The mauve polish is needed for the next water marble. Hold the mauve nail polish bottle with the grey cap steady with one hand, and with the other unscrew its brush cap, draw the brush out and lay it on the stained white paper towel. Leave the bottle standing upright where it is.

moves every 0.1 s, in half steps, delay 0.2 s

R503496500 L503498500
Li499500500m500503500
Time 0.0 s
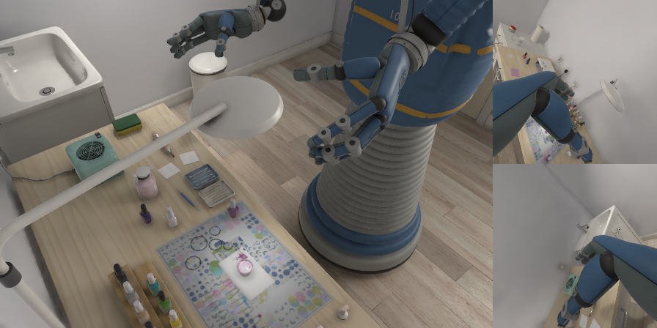C545 R460653536453521414414510550154t526483696i537667699m507668700r478668694e491567643 L533618410405530498491477597153t526517696i537333699m507332700r478331694e639503421

Li496500500m500531498r500517502
Li493500499m501569477r500566490
Li492500499m503583440r502592454
Li494499499m503557434r504575417
Lm502523456r504532430
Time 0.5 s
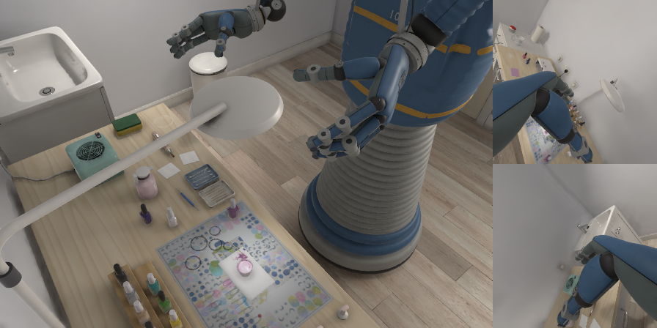C545 R459653536453521414414510550154t526483696i537667699m507668700r478668694e491567643 L533618410405530498491477597138t526517696i533334698m507373694r478362694e639503421

Li499500500
Lm500502490r500499490
Lm501500493
Ri499500500m500497500 Lr500500499
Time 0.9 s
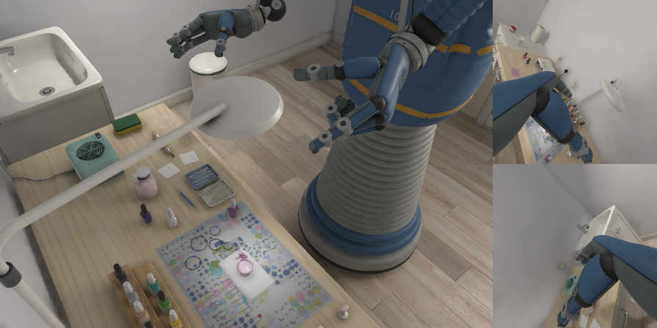C545 R459653536453521414414510550154t526483696i537667699m507668700r478668694e491567643 L533618410405530498491477597110t527518696i527332697m510430627r482436609e639503421

Ri496500500m500469498r500484502
Ri493500499m501431477r500434490
Ri492500499m503417440r502408454
Ri494501499m503442434r504425417
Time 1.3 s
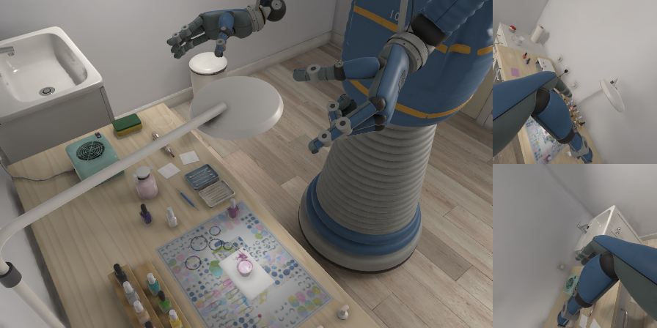C545 R459653536453521414414510550153t526483696i535667698m507657700r478664694e491567643 L533618410405530498491477597110t526518696i527333697m511430620r482435606e639503421

Rm502477456r504468430
Ri499500500
Rm501499491r500500490
Rt500501500i500499500m501500493 Lt500499500i500501500
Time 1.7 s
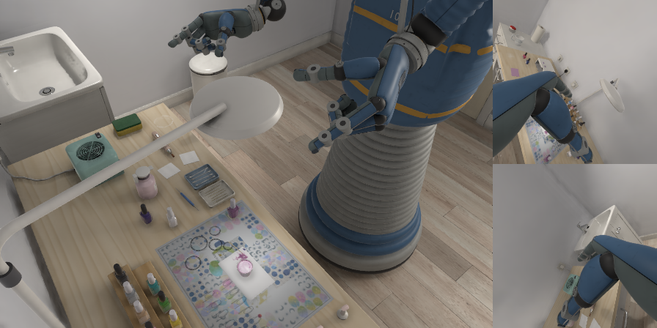C545 R459653536453521414414510550111t526482696i527668697m510571630r481564616e491567643 L533618410405530498491477597110t526518696i527333697m511430620r482435607e639503421

R505496494503500500500t500509502i500491503r500500499 L503500500500502500500t500491502i500509503
R509498484504500498500t500515502i500487502 L501506498498504499500t500485502i500513502
R513500462511500496500t500513501i500483501 L495520496497508498500t500487501i500517501
R518502441516500492500i500489500 L489534494495514496500
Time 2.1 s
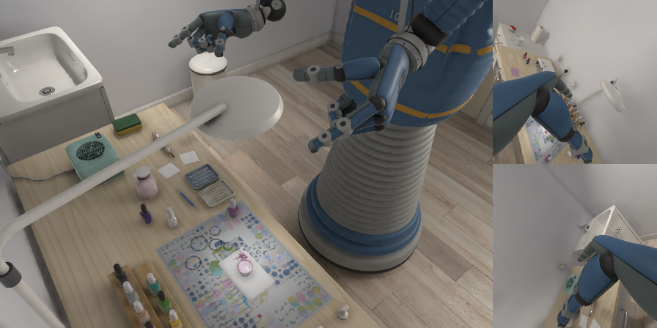C545 R459653536453521414414510550107t526485697i527665698m511570620r482564606e491567643 L533618410405530498491477597107t526516697i527336698m511430620r482435607e639503421

R523504415524500488500i499489500 L482548494494520495500t500497500i499511500
R529506397529500484500i499488500 L478558493492524494500i499513500
R532506387533500482500t500504498i500489500 L476564492490526493500t500496498i500513500
R533506385533498482500t500511500i500489500 L475566494490526493500t500490500i500511500
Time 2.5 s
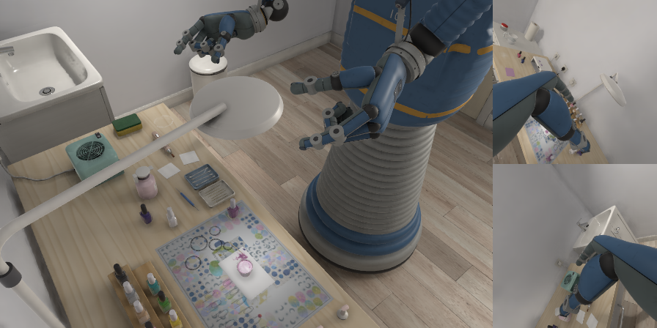C545 R462654528454530416414510551082t527500700i527646700m511570620r482564607e488563632 L531624410405532505498480598082t527500700i527354700m511430620r482435606e637507417

R531506384533498482500t500512500i500488500 L474566495490526493500t500488500i500512500
R533508385533498482500t500512500i500489500 L472564497490526493500t500488500i500512500e467552473
R531508384533498482500t500511500i500488500 L474566495489526492500t500489500i500505500
R531510384534498481500t500511500i501488500 L474566495489526492500t500489500i500503500
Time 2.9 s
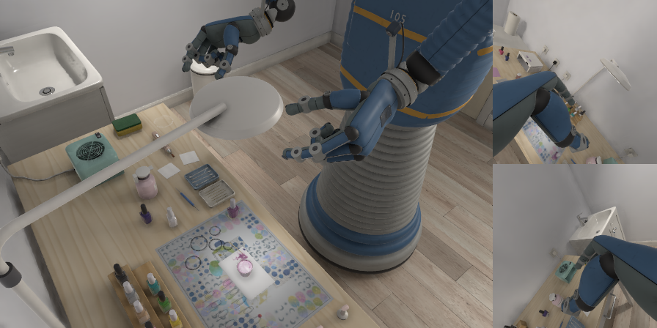C545 R467658508458550424416509553065t527508698i526629700m511570620r482564607e486554607 L525636409408536518513486598065t527492698i526372700m511430620r482435607e633516411

R531508384534496481500t500511500i501487500 L474566495489526492500t500489500
R532508382534496481500t500511500i501494500e534476381 L471566496489526492500t500490500
R531508384533496482500t500510500i500495500e535488382 L471566496490526490500t500495499i501509499m500500498r500500498
R531510384533498482500t500511500e536498385 L471566496490526490500t500498500i500501500m499500500r499500500
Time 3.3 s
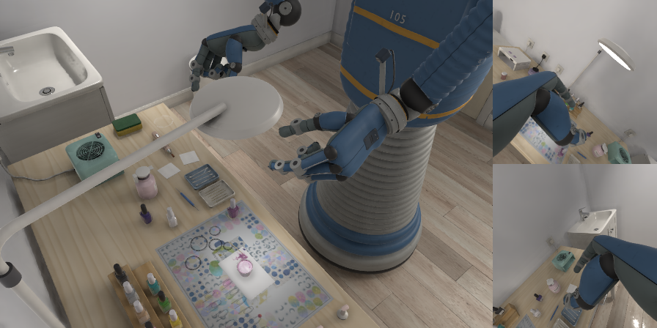C545 R472661489464569437417507555044t527522698i527614700m511570620r482564607e490546584 L520648409414541530529491595048t527478698i526378700m511430620r482435607e629525406

R528510384531498481500t500506500i500499500 L471564496489526492500t500493499i500506499m500500499r500500499
R530512383531498481500t500508499i501491498m500500498r500500498 L471564496489526492500t499499500i499496500m500500501r500500501
R528512384530496483500t500504500i500499500m499500500r500501500 L470564497489526492500
R528512384530496483500t500506499i500495499m499500500r500500499 L468564499489526492500t500502501
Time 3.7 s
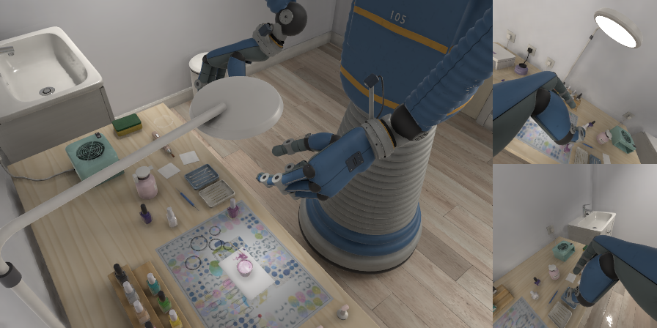C545 R478664469473584453417505556029t527535698i527610700m511570620r482564607e497544563 L515660409422547541544495590039t527471698i527383699m511430619r481435606e625534402

R528512389529496484500t501514497i502488497m500500496r500501496 L467564501489524492500e464558495
R527516393529498484500t500502500i500499500m500500501r500500501 L468564503487524490500
R522520407529498484500t500497501i499507501 L467562508487524490500
R517524420526498485500i498510502 L466562512486524492500
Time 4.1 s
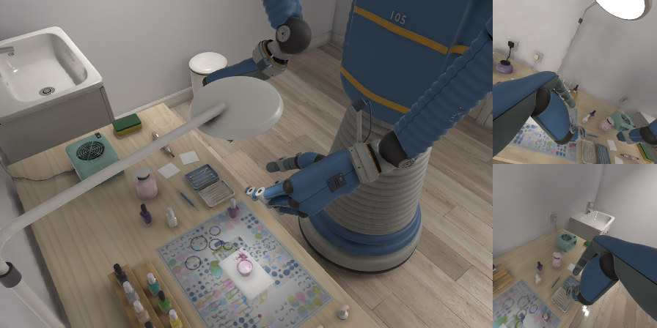C545 R483668449484594471417503556016t527544697i529601698m510570618r482565604e507549542 L510673409432553551559497581040t526471698i526379699m511430619r481435606e622544399

R512526434525498486500 L464562518488522493500
R509530447521498488500 L463564523489520494500
R508530459516498492500 L465560527491516496500
R507528470511498496500 L469556525492510497500
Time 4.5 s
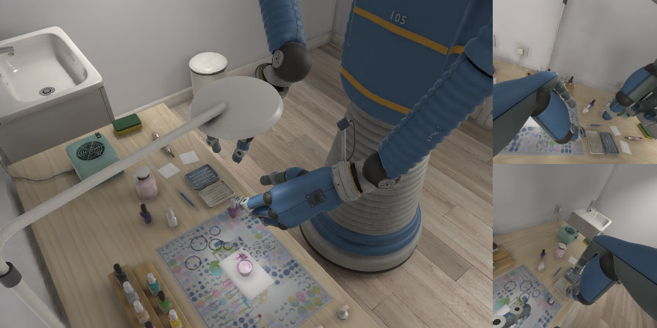C545 R488672434495599491418501557022t527541698i528608700m511570620r482565607e518562523 L505685411444560557571499571040t526471698i526379699m511430619r481435606e617553398

R504522481 L476542522496504499500
R501514488i500501500 L484528518
R500508497 L490514513
hold
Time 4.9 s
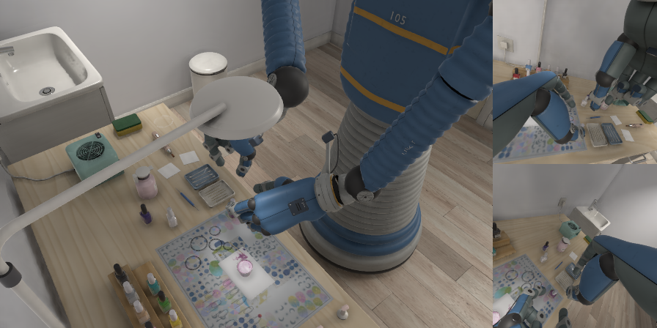C545 R490678427502600501417501556022t527541698i528608700m511570620r482565607e528574513 L499696414451563560577500564040t526471698i526379699m511430619r481435606e611563400

R499498504
L500496503498500499500
hold
hold
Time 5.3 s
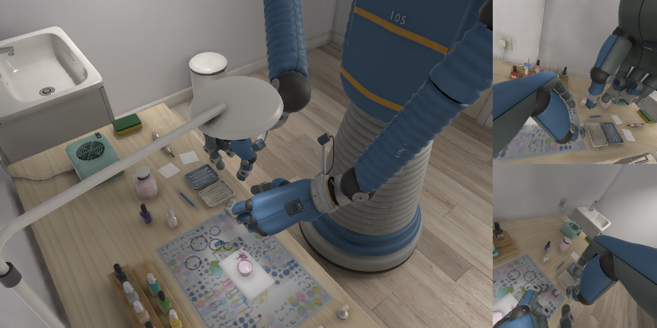C545 R490679426500600500417500556022t527541698i528609700m511570620r482565607e528575512 L498698416450563559577500564040t526471698i526379699m511430619r481435606e609565401

hold
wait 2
R501494508m499500500 L501492506
L502492507
R501494508
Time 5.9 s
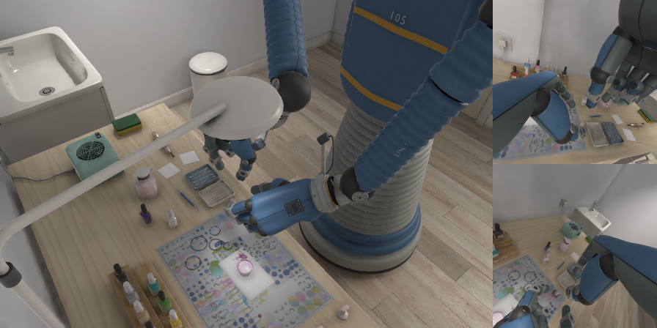C545 R489679426500600500417500556022t527541698i528609700m511570620r482565607e528575512 L498698415450564559577500564040t526471698i526379699m511430619r481435606e609564401

hold
R501496506i501500500
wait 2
R501502506 L500502503
R501516506e511544488 L499514504e493534502
